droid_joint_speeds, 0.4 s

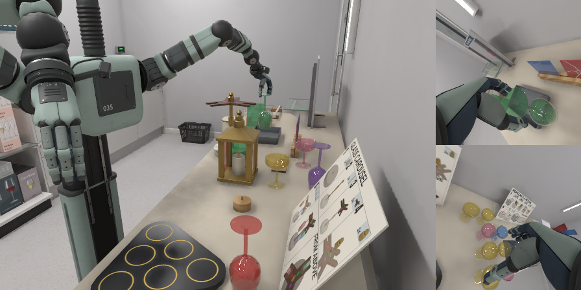R joints 158 50 37 110 74 -1 -13, 486 -363 349, 0 0 -100, 87 -50 0, 81, tips 13 -10 103, 18 89 104, 3 90 105, -11 90 102. L joints 124 26 -84 84 -40 -8 46, 303 730 275, 0 1 -100, -16 -99 -1, 59, tips 13 -4 105, 20 -76 105, 5 -75 105, -8 -35 48. Torso joints 814. Base. Camera 882 -578 513, -52 79 -33, 84 54 -1

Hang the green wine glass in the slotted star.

[0.00, 0.00, 0.00, 0.00, 0.00, 0.00, 0.00, 0.00, 0.000, 0.000, 0.000, 0.000, 0.000, 0.000, 0.000, 0.000, 0.000, 0.000, 0.000, 0.000, 0.41, 0.41, -0.50, 0.17, -0.61, 0.34, -1.17, 0.45, 0.000, 0.000, 0.000, 0.000, 0.000, 0.000, 0.000, 0.000, 0.000, 0.000, 0.000, 0.000, 0.000, 0.000, 0.000, 0.000]
